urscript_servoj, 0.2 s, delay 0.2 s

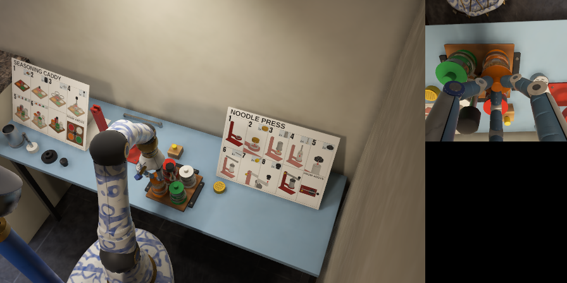R joints 2 20 3 121 -1 39 -40, 442 5 882, 0 0 -100, 74 67 0, 13, tips 0 -14 146, 13 8 146, -12 7 146. Torso joints 497. Base. Camera -375 -389 2195, 60 12 -79, 14 -99 -5
servoj([0.0313, 0.3468, 0.0497, 2.1127, -0.0243, 0.6790, -0.7046])
rq_move(232)
set_thumb([0.000, -0.014, 0.146])
set_index([0.013, 0.008, 0.146])
set_middle([-0.012, 0.007, 0.146])
set_torso([0.497])
set_base([0.000, 0.000, 0.0000])

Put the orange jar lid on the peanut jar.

servoj([0.0329, 0.3681, 0.0484, 2.1226, -0.0262, 0.6474, -0.7051])
rq_move(255)
set_thumb([0.000, -0.008, 0.143])
set_index([0.006, 0.003, 0.142])
set_middle([-0.005, 0.003, 0.142])
